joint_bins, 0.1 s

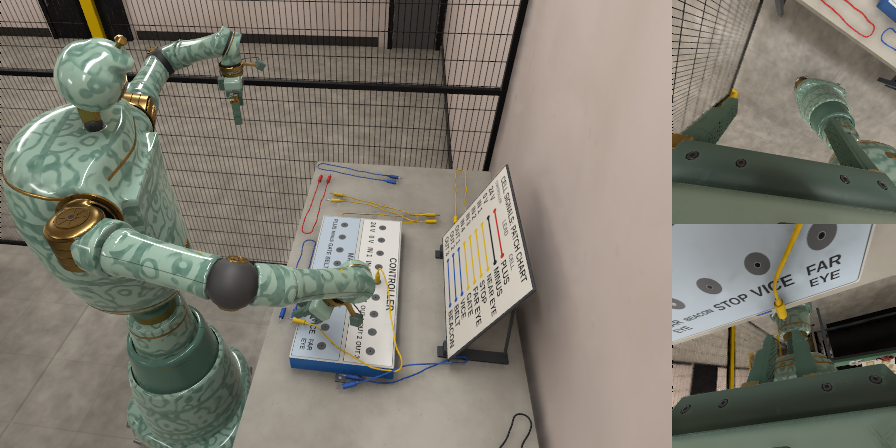R joints 93 29 -125 63 -71 103 11, 436 -211 108, -60 31 -74, -44 -90 -3, 21. L joints -9 89 36 127 157 -139 92, 302 407 326, 0 0 -100, 0 -100 0, 110. Torso joints 408. Base. Camera 457 -934 1024, 7 74 -67, 99 -12 -2

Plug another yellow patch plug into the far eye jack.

128 128 128 127 128 129 127 49 128 128 128 128 128 128 128 255 128 128 128 128
